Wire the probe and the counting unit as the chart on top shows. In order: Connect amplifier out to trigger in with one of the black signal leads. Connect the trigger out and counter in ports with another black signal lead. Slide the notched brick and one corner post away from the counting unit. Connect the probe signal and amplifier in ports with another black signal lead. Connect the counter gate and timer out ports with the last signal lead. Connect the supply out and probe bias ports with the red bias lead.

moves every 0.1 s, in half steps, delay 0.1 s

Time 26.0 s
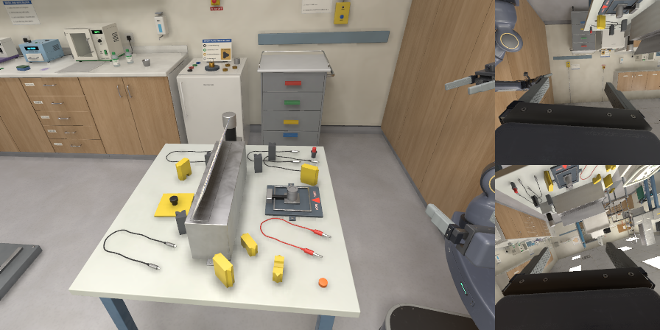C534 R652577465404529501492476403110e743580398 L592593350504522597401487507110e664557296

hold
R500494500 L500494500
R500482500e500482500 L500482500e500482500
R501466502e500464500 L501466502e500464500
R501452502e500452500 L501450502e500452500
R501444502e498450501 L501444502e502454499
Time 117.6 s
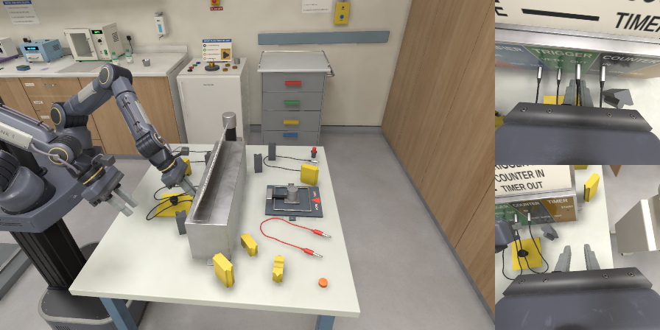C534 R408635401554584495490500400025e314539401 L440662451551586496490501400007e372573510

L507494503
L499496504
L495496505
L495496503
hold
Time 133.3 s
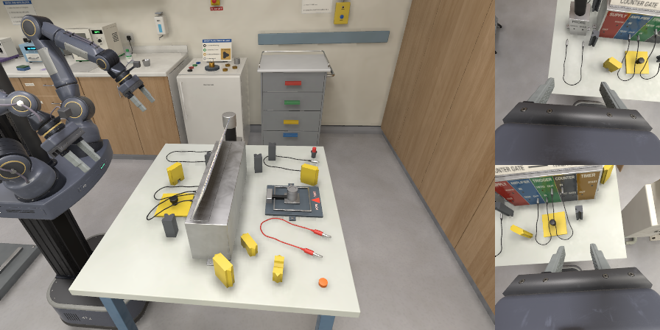C534 R373615437554584495491500400049e273547408 L384615552554584495491500400089e282537575

L500500500 B501562499
B500556499
B500549499
B500536499
B500520499
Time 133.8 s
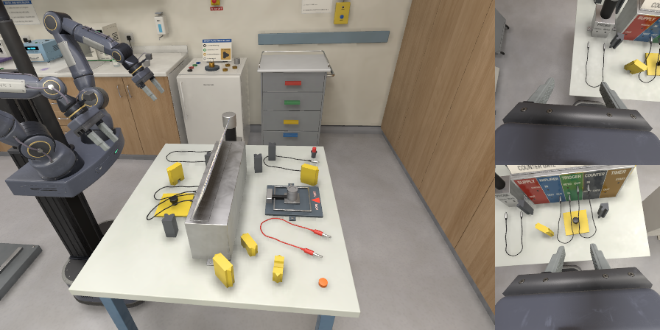C534 R376614463554584494490499400049e275547431 L386615577554584495490500400089e285537598

hold
hold
hold
hold
hold
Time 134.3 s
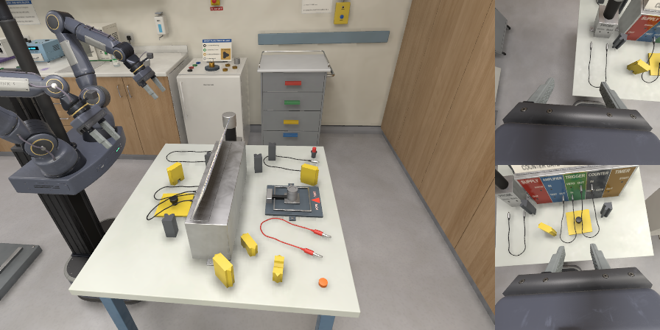C534 R376615465554584495490500400049e275547436 L387615579554584495490500400089e285537603

hold
hold
R509504512500500500474 L513508501500500500460
R520512528 L529520502500500500460
R538522553 L556538504500500500460
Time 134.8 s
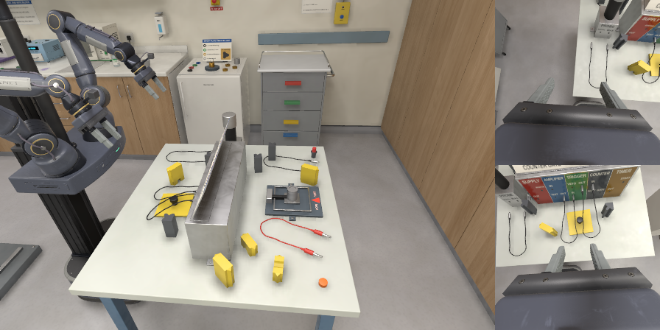C534 R377615467554584495490500400049e276546437 L388616580554584495490500400089e286537604

R553530573 L579552505500500500460
R561534581 L587558506500500500460
R561536581 L587558506
R559536583 L585556504
R561536585 L585556504
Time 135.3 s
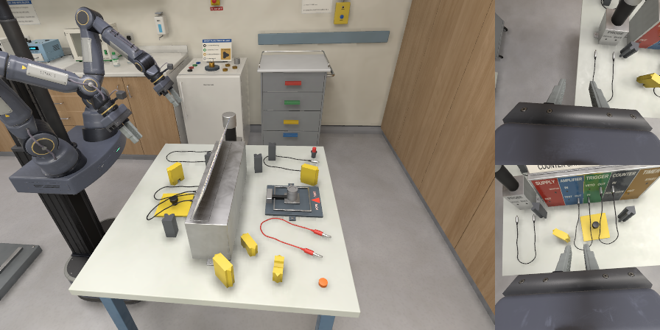C534 R391623485553584494490499400023e297535453 L408629581554584495490500400038e314536610

R561534585 L584554502
R559534581502500498500 L583554505
R557534582 L582556503
R559534581 L578558502
R561534581 L561548499
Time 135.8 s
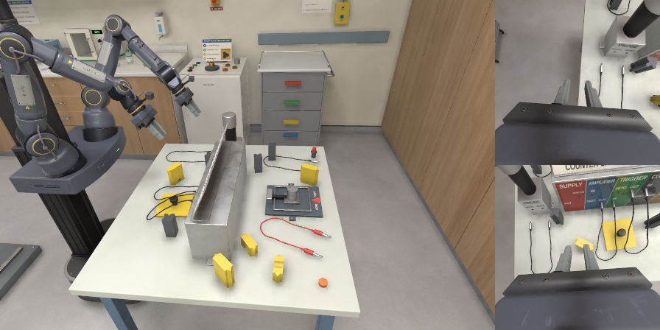C534 R407633507554584494490500401023e320534476 L430645582554584495490500401028e342546615

R558534579 L539530500
R557534582 L518512498
R559536583
R557540574
R552544558502502500500
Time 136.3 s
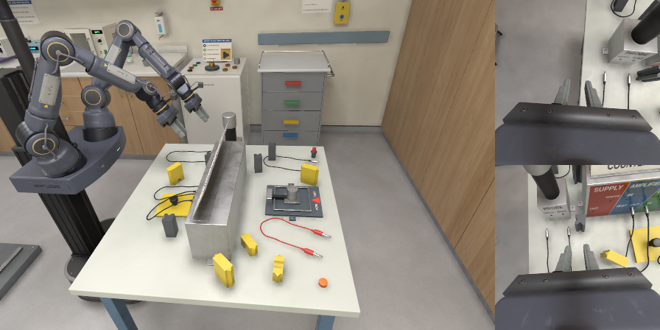C534 R422643528554584494490500401023e338543497 L438651582554584495490500400028e352552614

R544554535
R536562517
R525554501
R516538497
R505516497
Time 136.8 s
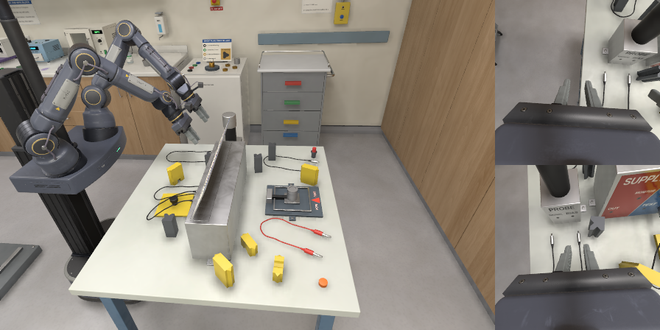C534 R432657535554584494489500401023e350554508 L438651582554584495490500400028e352552614

hold
hold
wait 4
R497498495 L495498497
hold
L497496497
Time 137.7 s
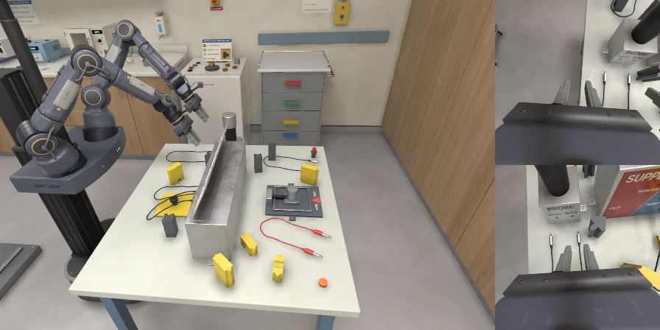C534 R433658534554584494489500401023e351556509 L438651582554584495490500400028e352552614

hold
hold
R503512497
R512528497
R520548496
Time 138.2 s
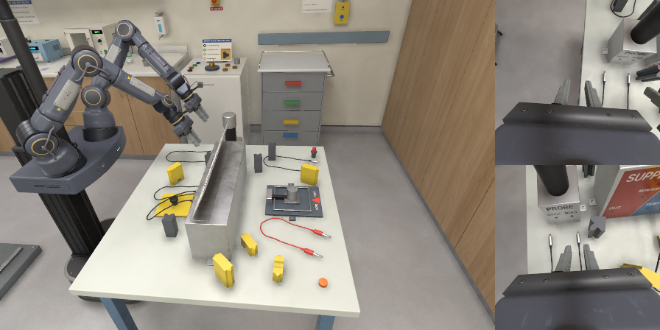C534 R433660534554584494489500401023e351556509 L438650581554584495490500400028e352552614

R525560495
R527566494
R528566496
R522554495
R514540497
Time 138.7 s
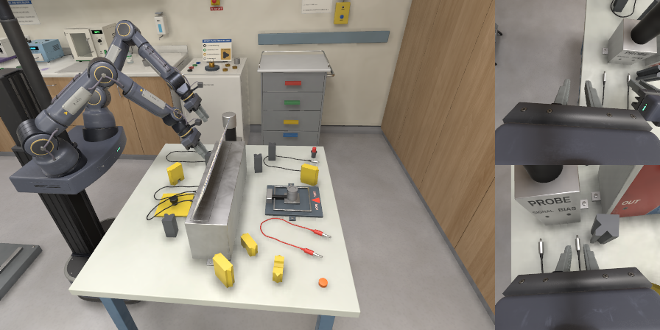C534 R441676533554584494489500401023e359568514 L438650581554584495490500400028e352552614

R507528496
R506522499
R506516499
R503512497
R500506498
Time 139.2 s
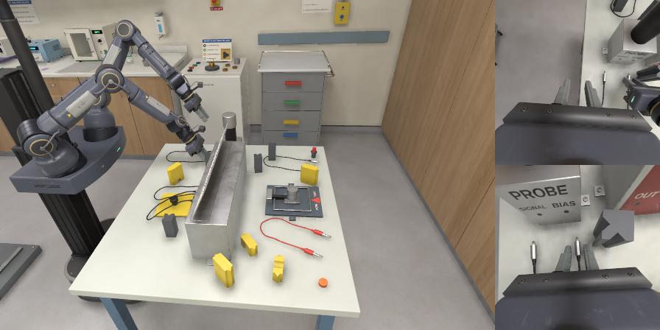C534 R443682533554584494489500401023e363574516 L438650581554584495490500400028e352552614

hold
hold
R500504498500498500477
hold
R500504498500500500500
hold
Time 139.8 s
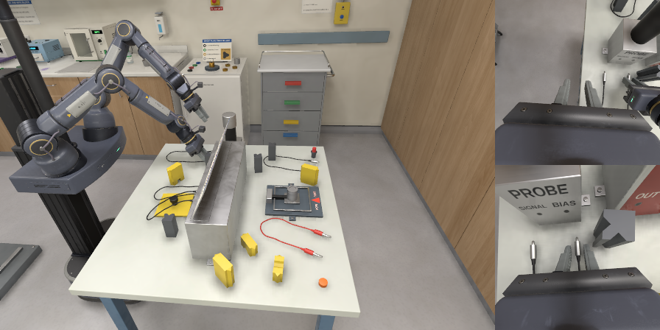C534 R443682533554584494490500401023e363575516 L438650581554584495490500400028e352552614

hold
hold
R498502498
R498498498
R498488498
R498468498
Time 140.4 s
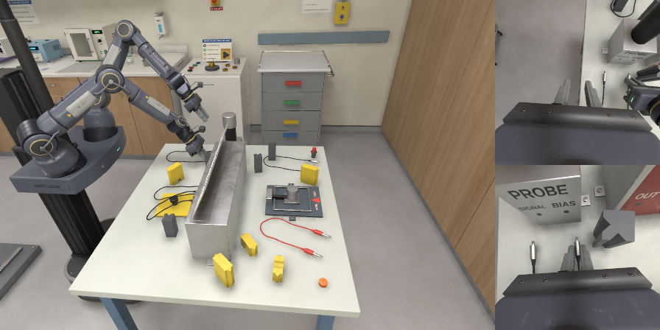C534 R443682533554584494489500401010e363574516 L438651581554584495490500400028e352552614

R498446498
R498430498
R495420495
R481420490 L496500493
R463428481 L497502484
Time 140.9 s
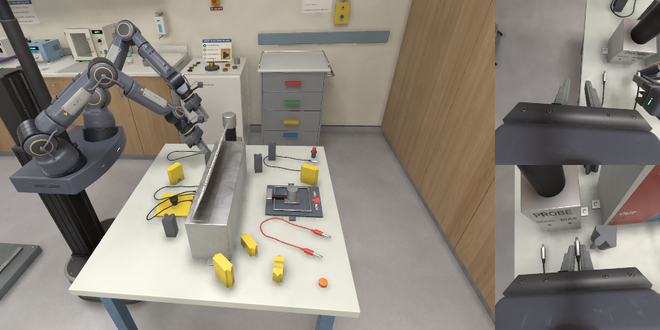C534 R443669533554584494489500401010e360566510 L438650581554584495490500400028e352552614

R440448468 L495508466
R423466457 L493514448
R416478453 L490518433e530508467
R417480455 L490520426
R433486463 L490520424
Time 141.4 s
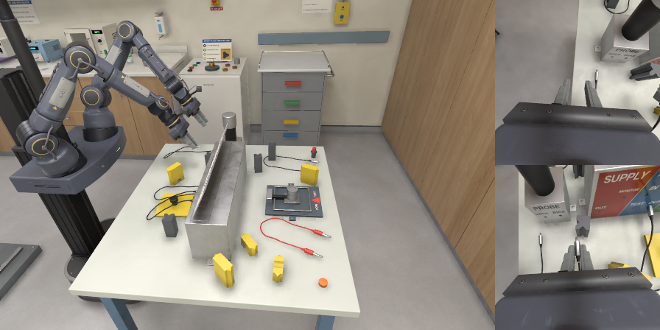C534 R428657525554584495490500401010e346551506 L437653572554584495490500400028e356552608

R454492475 L491518430
R477496487 L492514444
L494508464
L496504480
hold
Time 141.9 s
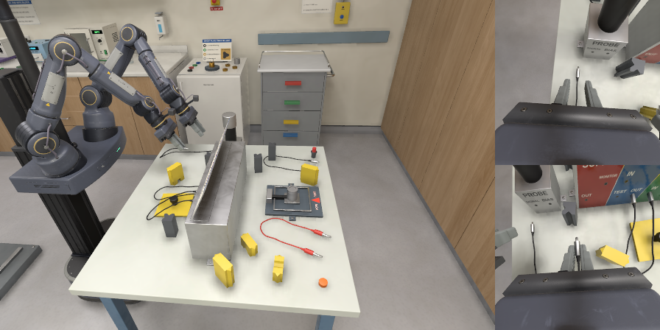C534 R418655519554584494489500401010e339546505 L435658557554584495490500400028e363554600

hold
hold
R498498498
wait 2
L506512499
L512528499
L520546500
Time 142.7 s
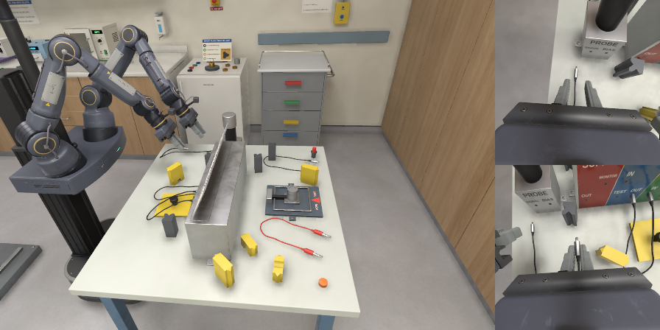C534 R418655519554584494489500401010e339546505 L436660556554584495490500400028e364555599

L526558498
L530566498
L529568500
L522554499
L516540499
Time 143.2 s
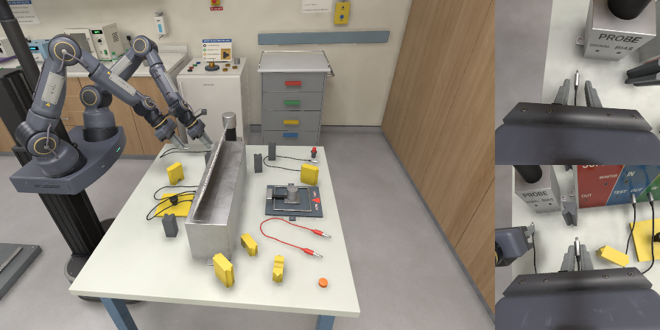C534 R418655519554584494489500401010e339546505 L443676556554584495490500400028e374565595

L510526498
L506524499
L504518499
L502512500
hold
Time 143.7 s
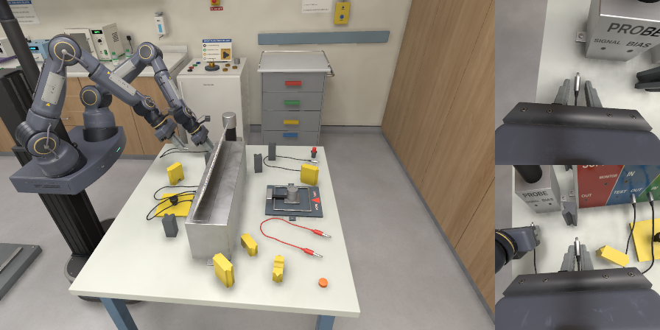C534 R418655519554584494489500401010e339546505 L446682556554584495490500400028e379572594

hold
hold
L500504500500500500472
hold
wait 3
L500504500
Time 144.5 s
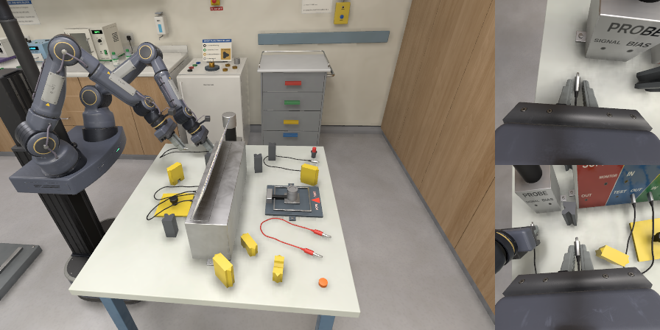C534 R418655519554584494489500401010e339546505 L446682556554584495490500400011e379572594

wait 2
L500500498
L500494498
L500476498
L500450498
L498430498
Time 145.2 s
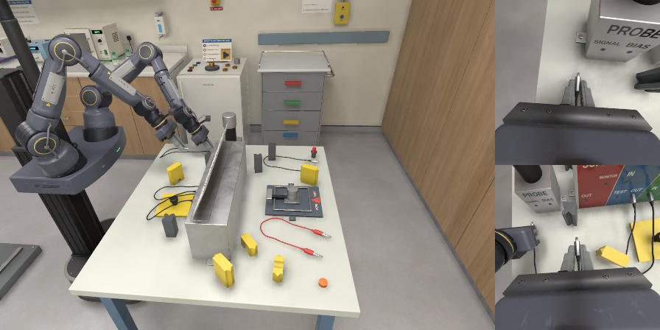C534 R418655519554584494489500401010e339546505 L446681556554584495490500400011e378571594

L496420499
R498494498 L498412498e463460526
R498484498e502494481 L498400498
R498464500e494484464 L498394500
R498438498e485476448 L498394500
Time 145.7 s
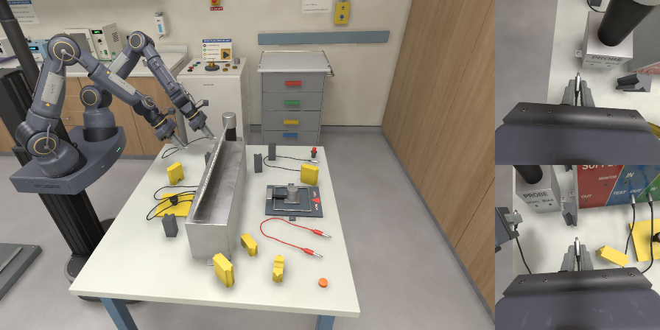C534 R418654519554584494489500401010e338545503 L446660556554584495490500400011e369560599

R499416496e474472436 L500394498
R502402489e471472431 L498392498
R506410472 L498402498
R514426450 L495418497
R520446430 L494444491
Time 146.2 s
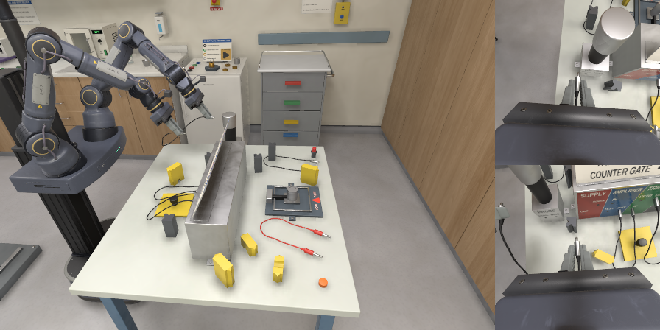C534 R419633517554584494489500401010e332538488 L446633556554584495490500400011e358552604

R525454417 L493466485
R529464416 L489498476
R534474419 L483532469
R539488424 L483562467
R540502430500498498500 L486584472
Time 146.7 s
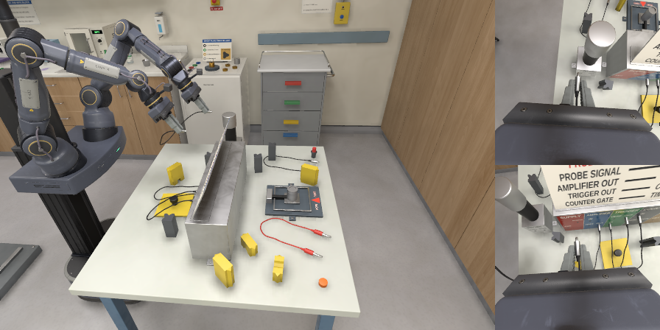C534 R426623498554584494490500401010e330537474 L444628551554584495490500400011e357550602

R533516446 L490594482e540528477
R518520470 L494598491e542532479
R506516489 L496602499e544536476
L498604500e547540471
L504596501
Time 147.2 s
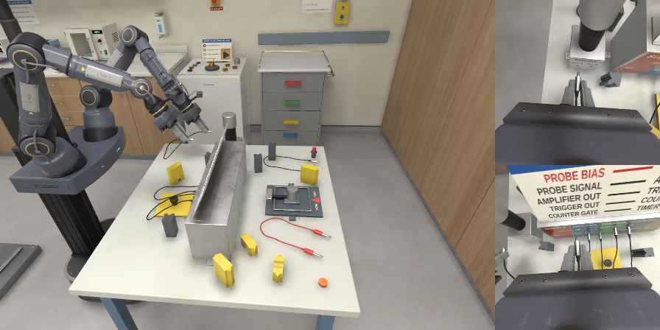C534 R433626486555584495490500400010e334540469 L442652547554584495490500400011e366556596

L512578499
L518558498
L522538497
L520522498
L514510499
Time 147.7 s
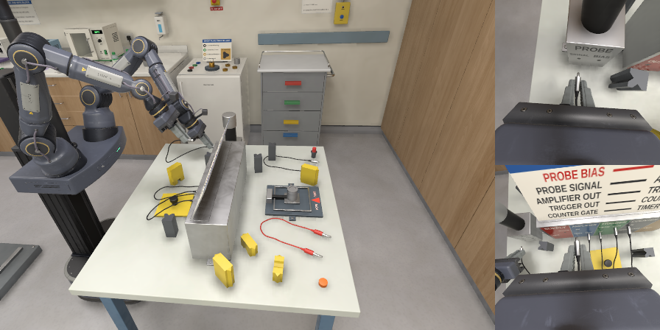C534 R433626486555584495490500400010e334540470 L446671547554584495490500401011e375566590

L508502498
hold
hold
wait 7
R498498502 L498500502
hold
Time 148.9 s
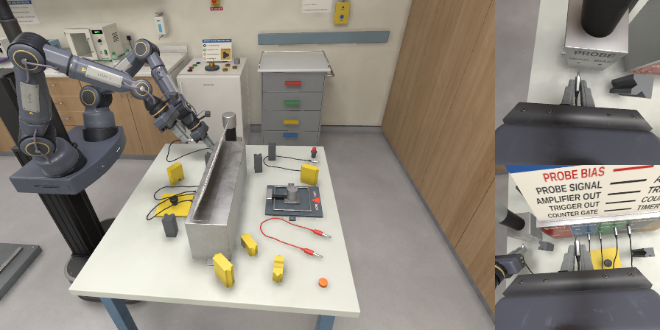C534 R433626486555584495490500400010e334540470 L448672546554584495490500400011e377568590

hold
hold
L502498500
L506498499
L512498499
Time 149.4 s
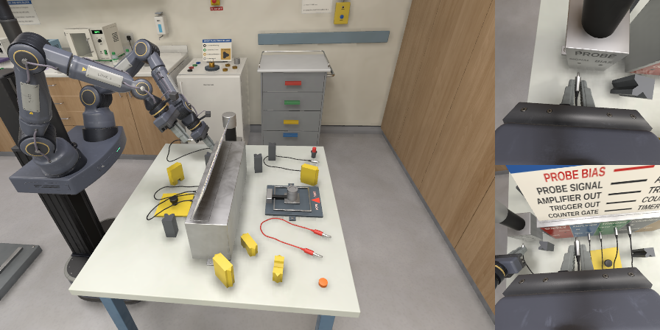C534 R433626486555584495490500400010e334540470 L449672547554584495490500400011e377568590

L518498498
L518498498
L514498499
L512498499
L512498499
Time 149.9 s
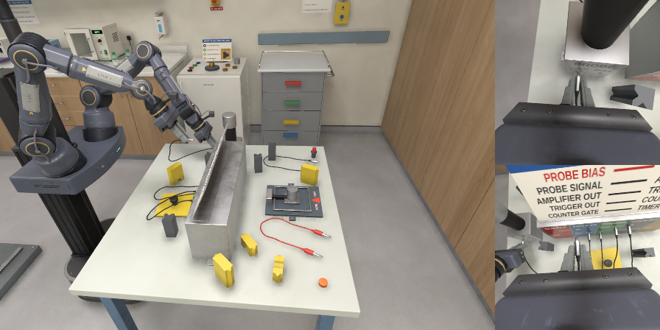C534 R433626486555584495490500400010e334540470 L453672546554584495490500400011e379571590

L508498498
L506498499
hold
hold
hold
L510498500
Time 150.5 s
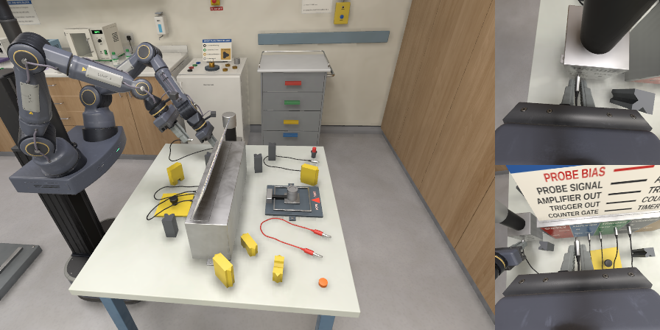C534 R433626486555584495490500400010e334540470 L454672546554584495490500400011e379572590

L516496499
hold
hold
L500498502
L496498501
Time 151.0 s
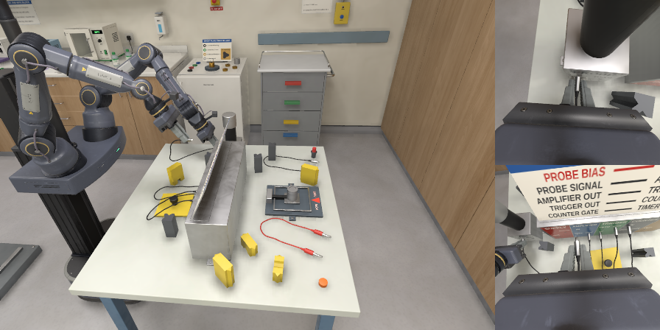C534 R433626486555584495490500400010e334540470 L455672546553585495490500400011e380573590

L494498501
hold
hold
L498498500
L504498501
L510496500
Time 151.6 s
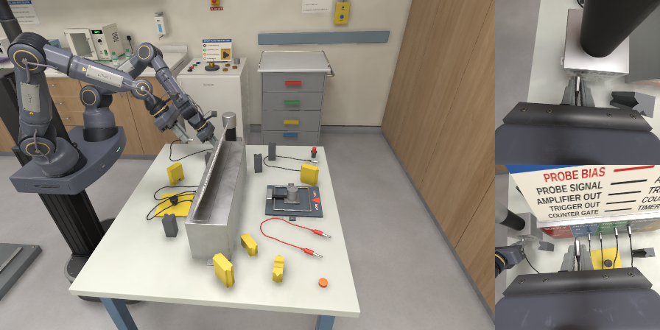C534 R433626486555584495490500400010e334540470 L455673546554584495490500401011e380572589

L514496499
hold
hold
L508498500
L500498502
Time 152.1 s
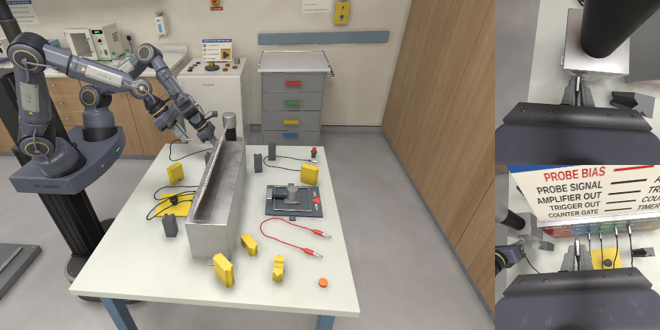C534 R433626486555584495490500400010e335540470 L455672546553585495490500400011e380573590

L496498501
L492498502
hold
hold
L494496501500500500514
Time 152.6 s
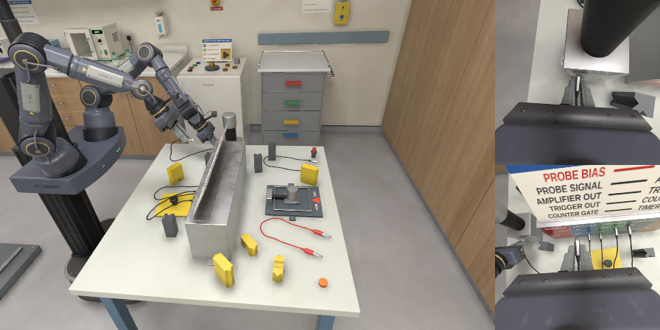C534 R433626486554584495490500400010e334540470 L455673546554584495490500401011e380572589

hold
hold
hold
hold
hold
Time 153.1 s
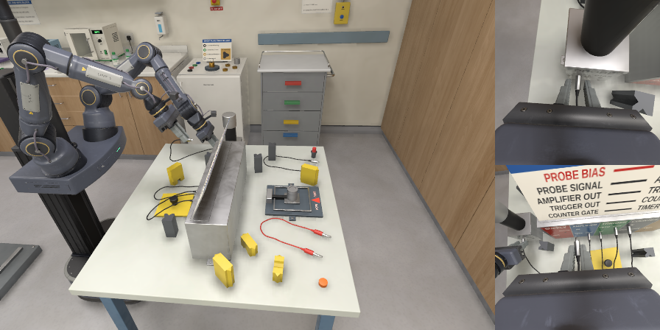C534 R433626486555584495490500400010e334540470 L455672546554584495490500401025e379571589

R500502500
R502514500 L494494499
R504532499 L488486501
R506558499 L482474502
R506580501 L478464503
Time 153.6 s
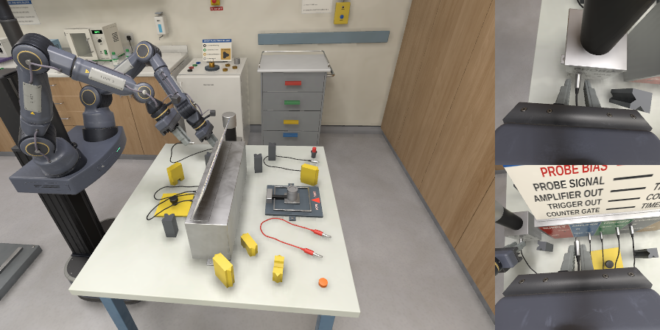C534 R434631486555584495490500400010e336541471 L454671546554584495490500400025e378570590

R504592501 L472450502
R504592499 L466436503e466462524
R508584498 L456420505
R514572499 L446414506
R520550500 L434418506
